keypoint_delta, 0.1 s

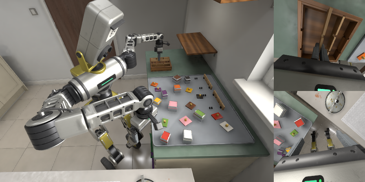R -8 546 337, 0 100 0, -68 0 -74, 110. L 155 691 1189, -2 99 -15, -2 -15 -99, 5. Base. Camera 753, -6 67 74, 100 8 0

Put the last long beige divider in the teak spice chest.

R500500500 L500501494501504518501500509 B500500500
